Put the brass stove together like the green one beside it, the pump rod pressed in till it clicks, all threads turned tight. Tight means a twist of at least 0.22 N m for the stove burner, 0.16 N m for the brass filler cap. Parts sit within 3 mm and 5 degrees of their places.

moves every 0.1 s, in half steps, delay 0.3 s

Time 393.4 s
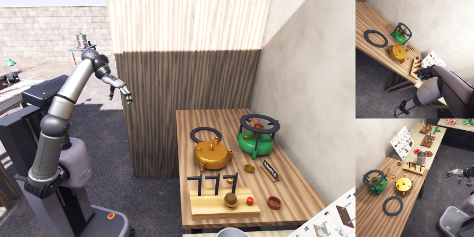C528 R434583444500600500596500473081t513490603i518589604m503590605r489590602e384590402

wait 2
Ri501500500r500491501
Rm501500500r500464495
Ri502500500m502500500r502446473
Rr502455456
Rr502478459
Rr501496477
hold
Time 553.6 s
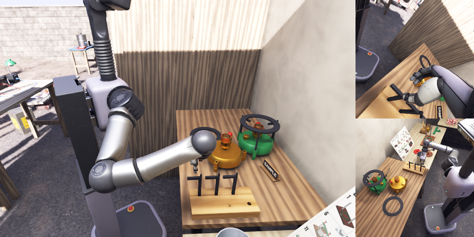C528 R512627386500600500496500600031t512517605i520561605m505561605r492534555e446601349

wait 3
R501500504
hold
R503500505
R501500504
hold
hold
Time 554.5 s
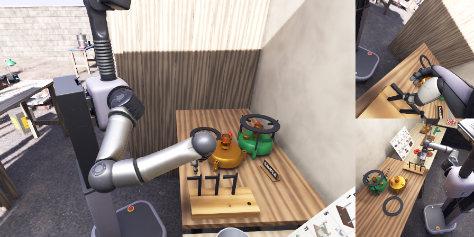C528 R512628386501600500496500600031t512517605i520561605m505561605r492534555e446601349

R500520502
R502540500500500502500
R502554500
R502556500
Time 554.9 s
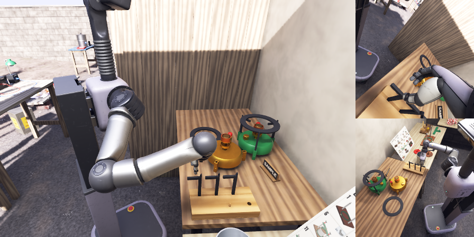C528 R513628386501600500496500600031t512517605i520561605m505561605r492534555e446601349

R500548502
R500538502
hold
hold
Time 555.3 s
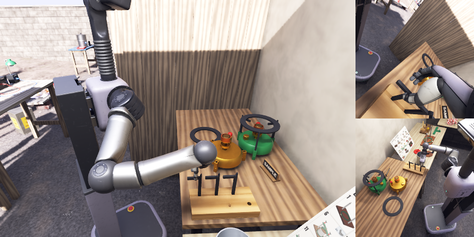C528 R513637386500600500496500600031t512517605i520561605m505561605r492534555e445602349

R502502502
hold
hold
hold
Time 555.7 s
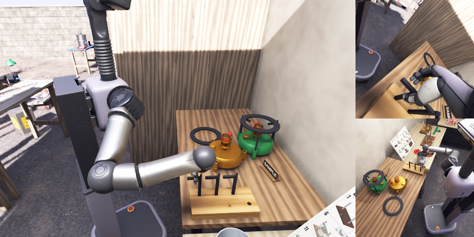C528 R513640386500600500496500600031t512517605i520561605m505561605r492534555e445602350

R500498502t500506500i500495500m500495500
hold
Rt500506500i500494500m500495500
Rt500505500i500494500m500495500
Rt500505500i500494500m500495500
Rt500505500i500494500m500495500
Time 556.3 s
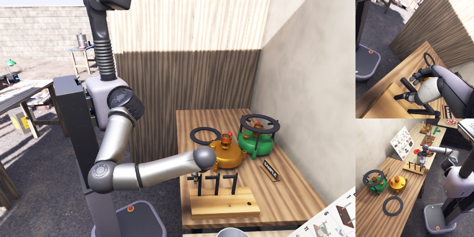C528 R513640386500600500496500600023t513522605i520557605m505557605r492534555e445602349

Rt500506500i500494500m500495500
Rt500506500i500494500m500495500
Rt500506500i500494500m500495500
Rt500501499i499499499m500495500
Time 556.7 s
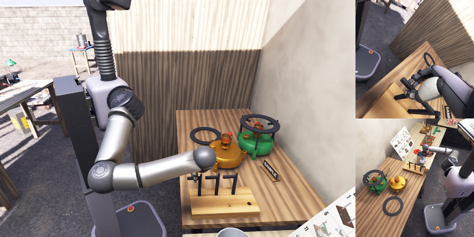C528 R513640386500600500496500600011t513527605i520550606m505551605r492534555e445602349

Rt501511496i498494498m500496498
Rt504531485i496485493m499488493r500500498
Rt507545469i494477487m498481486
Rt509546464i493474484m498478484r500500498
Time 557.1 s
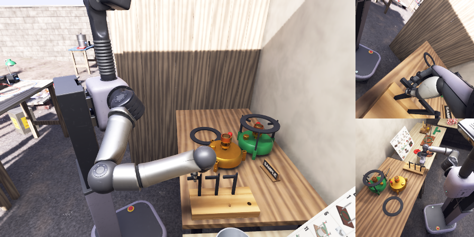C528 R513640386500600500496500600005t513529605i520547606m505547606r492534555e445602349

Rm498477484r500500498
Rr500500498
Rr500500498
Rr500500498
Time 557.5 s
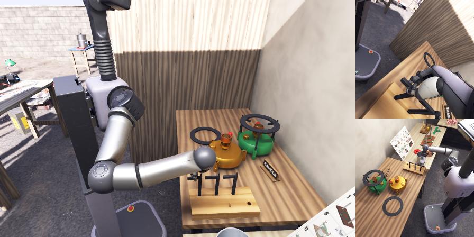C528 R513640386500600500496500600001t512532604i521545605m505546605r492534553e445602349

hold
Rr500500498
R500496502
R500478502
R500456502r500501498
R500434502
R499420504
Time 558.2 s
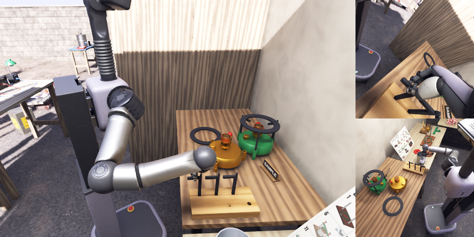C528 R513640386500600500496500600001t513532604i521546606m505546605r492534549e445602349

R499400504
R501384504r500501499
R503370507
R506364510
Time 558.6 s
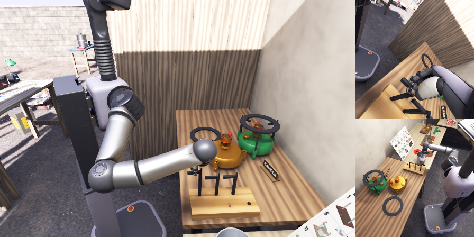C528 R513630386500600500496500600001t512532604i521546605m505547605r492535548e447600349

R511362517
R519364525
R532372540
R545382555500502500500
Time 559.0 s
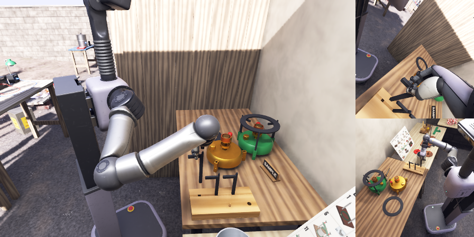C528 R514608386500600500496500600001t512532604i521546605m505547605r492536547e455595347

R561402573
R574422589500504500500
R582444599500504500500
R587460604
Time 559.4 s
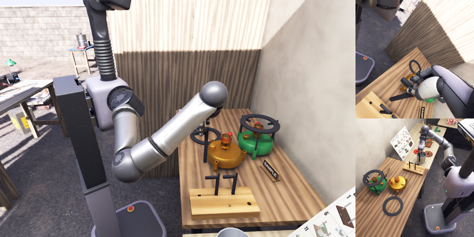C528 R519587393500600500497500600001t512532604i521546606m505547605r492536547e471586349

R591474607500504500500
R593484607500504498500
R593494607500506498500
R593502607
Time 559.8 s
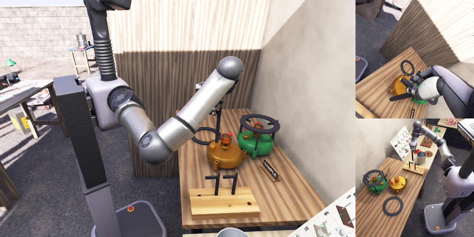C528 R533577409499600499498500600001t512532604i521546605m505547605r492536547e488576356

R591512607498504498500
R591520605498504498500
R588534602500506498500
R585552597
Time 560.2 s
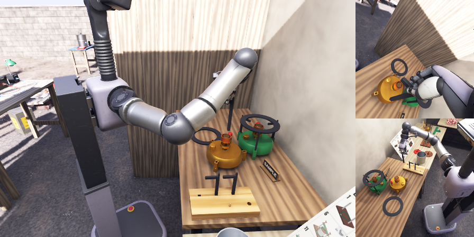C528 R549576427499600500501500600001t512533604i521546605m505547605r492536547e501568368

R574576582500504498500e542510569
R559598567
R539618544
R523624524
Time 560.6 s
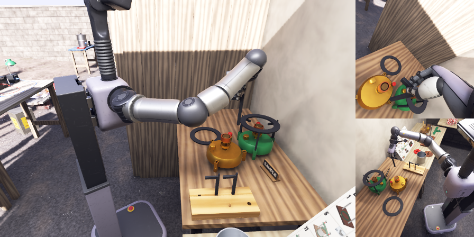C528 R564583444499600500503500600001t512533604i521546605m505547605r492536547e511565382

R508616510500502498500
R502602502
R498578502
R498556500
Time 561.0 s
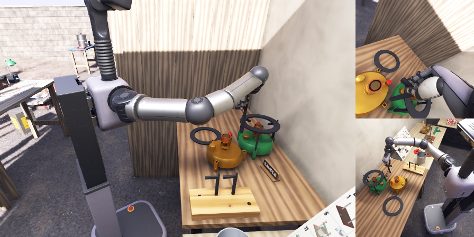C528 R571602451499600499504501600001t512533604i521546605m505547605r492536547e513571386

R496532501
hold
hold
R498498500
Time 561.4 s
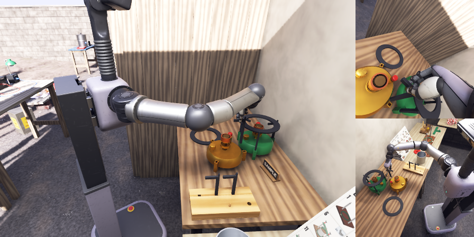C528 R571615451499600499505501600001t512533604i521546605m505547605r492536547e513575385

hold
hold
hold
hold
hold
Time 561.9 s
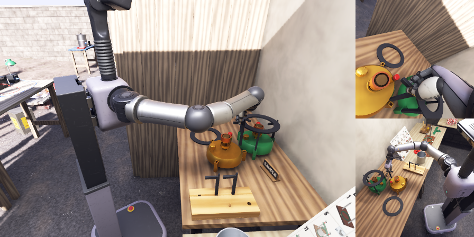C528 R571617451499600499505501600001t512533604i521546605m505547605r492536547e513575385

R496496501
R494496499
hold
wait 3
R510506500502504498500
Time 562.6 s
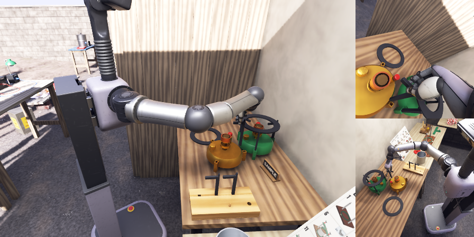C528 R571617451499600499505501600001t512533604i521546605m505547605r492536547e513575384

R521514499504506499500t509544466i493474484m498477483
R531526497507508497500
R531534497507508497500
R525534497504508499500
R515528499
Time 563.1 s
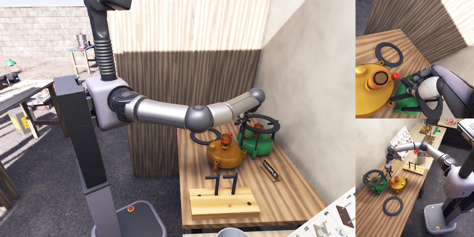C528 R574619451500600502507498600001t512532604i520546606m505546605r492536547e513576385

R504518499
hold
R498502502500500498500
hold
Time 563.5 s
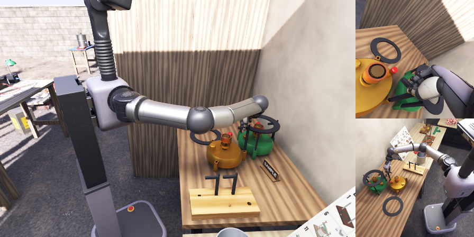C528 R577624450500600503511497599001t512532604i520546606m505546605r492536547e514578387

hold
hold
hold
R498500502
R500502502500500502500
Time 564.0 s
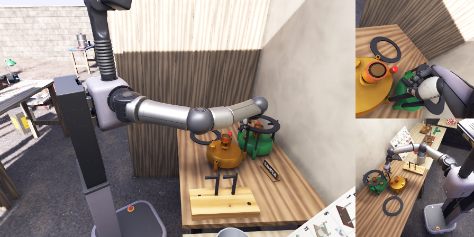C528 R577625450501600504511496599001t512532604i520546606m505546605r492536547e514578387

R500506502
R500510502
R498512502
R498512502
R498510502
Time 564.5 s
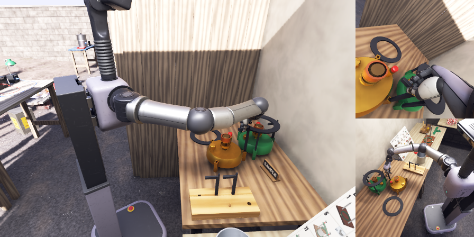C528 R578626450500600504511496599001t512532604i520546606m505546605r492536547e515579388

R498510502
R498510502
R496512499
R496512499
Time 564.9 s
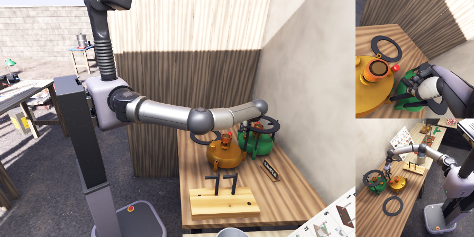C528 R578629451500600504511496599001t512532604i520546606m505546605r492536547e515580388

R496512499
R498510502
R498510502
R498510502
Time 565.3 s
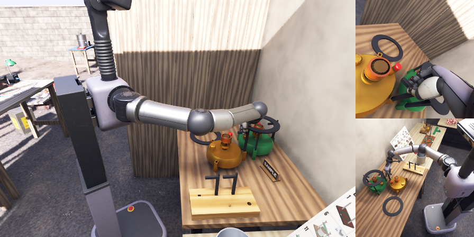C528 R578631450500600504511496599001t512532604i520546606m505546605r492536547e515580388

R498512502
R498512500
R498512500
R498512500
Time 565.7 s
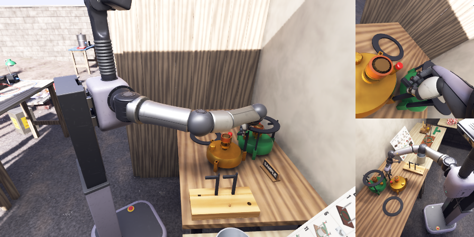C528 R578633451500600504511496599001t512532604i520546606m505546605r492536547e515581388

R498510502
hold
R498496500
R500496500
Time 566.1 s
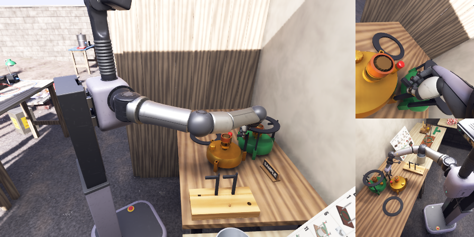C528 R578635451500600504511496599001t512532604i520546606m505546605r492536547e515582389

hold
hold
hold
hold
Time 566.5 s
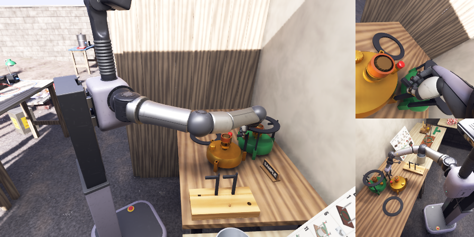C528 R578635451500600504511496599001t512532604i520546606m505546605r492536547e515582388

Rt504526488i497486494m499487493
Rt500501500i500499500m500499500
Rt500499500i499502500m500501500
Rt500498500i498503500m499502500
Rt500498499i499504499m499503499
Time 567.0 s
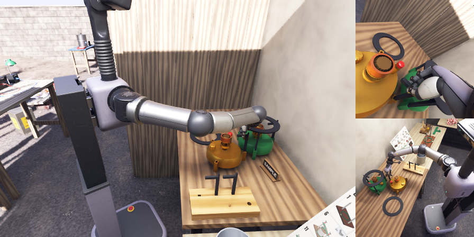C528 R578635451500600504511496599003t513531605i522546606m506547605r492536547e515582388

Rt500493499i500508499m500508499r500499502
Rt500492500i500508500m500509500r500498505
Rt500494500m500506500r500498506
Rr500498505
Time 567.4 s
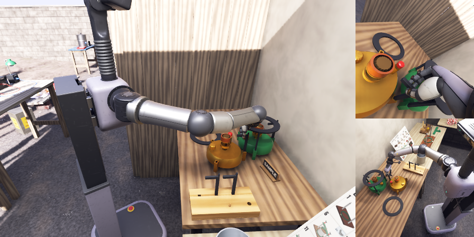C528 R578635451500600504511496599010t512528604i520550605m505551605r492536547e515582388

Rm500499500r500500504
R498486502r500500503
R498460502
R487442487
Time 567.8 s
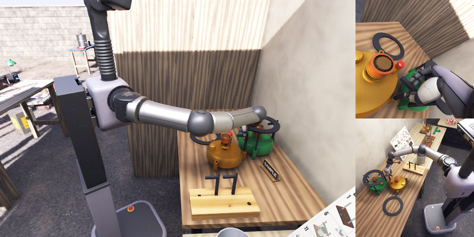C528 R578635451500600504511496599022t512522604i520556606m505557605r492533553e515582388

R467436458500496500500t500501500
R446444430500494500500
R430458408500494500500
R424472401498494500500
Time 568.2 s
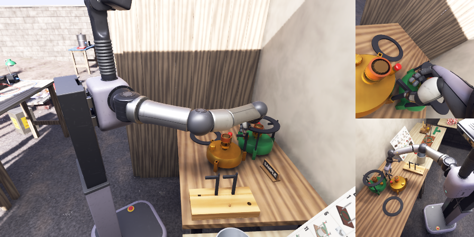C528 R576628449500600503511497599022t512522604i520556606m505556605r492534555e513579385

R421482398498492500500
R421486398498492500500
R421490398498492502500
R421492398498492502500
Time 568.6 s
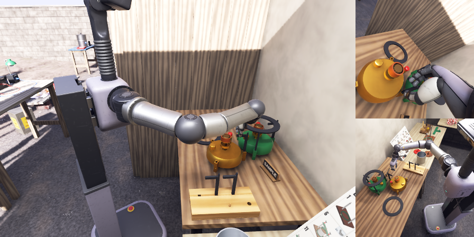C528 R565622432501600503507497600021t513523604i520556606m505556605r492534555e503577369

R421494398498492502500
R421498398498492502500
R423500396498492500500e407508450
R422504398498492500500e409504459
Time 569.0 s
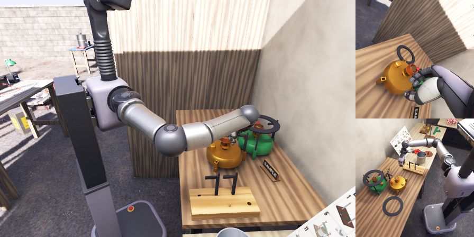C528 R552621415500600502502498600021t513523604i520556606m505556605r492534555e488579356

R426506401e409500465
R432514413498494502500e420500474
R443520426498494502500e434504483
R460528450
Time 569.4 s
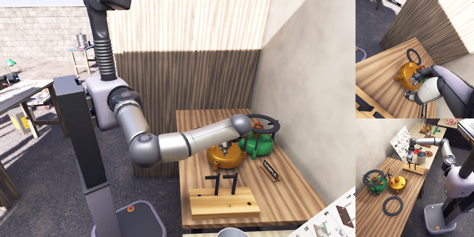C528 R539621397501600501498499600021t513523604i520556606m505556605r492534555e472580349

R478530472
R492528490
R498518500
hold
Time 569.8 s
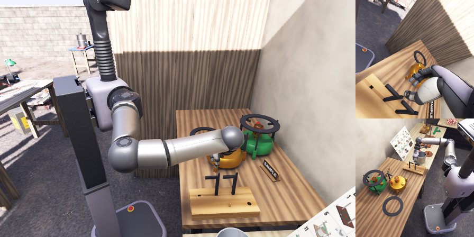C528 R531625387501600501496499600021t513523604i520556606m505556605r492534555e463580346

hold
hold
hold
hold
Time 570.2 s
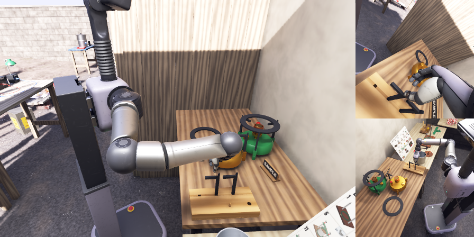C528 R531628386500600500496500600021t513523604i520556606m505556605r492534555e463581346

R502500502
R503500505
hold
hold
R500500502
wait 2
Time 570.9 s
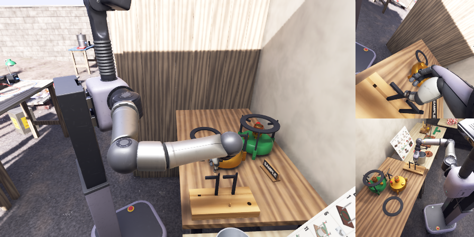C528 R531628387500600500495500600021t513523604i520556606m505556605r492534555e463581346

R498518502t500495501i500505500m500505501
R496538501
R496552501t500495500m500505500
R496554499498500502500
R498546502
R498536502
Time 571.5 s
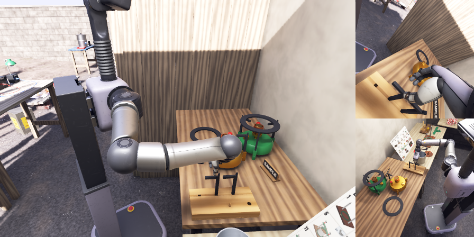C528 R530633386500600500496500600030t512519605i520561606m505560606r492534555e463581346

R500522502
hold
hold
hold
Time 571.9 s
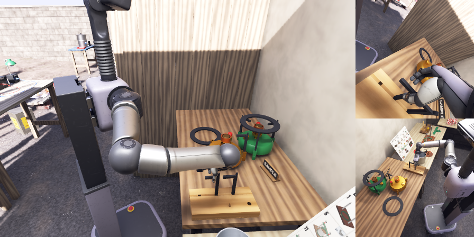C528 R530640386500600500495500600032t512517604i520561606m505561605r492534555e464581347

R500478502
R500458502
R500436502
R497428503500498498500
R497434503
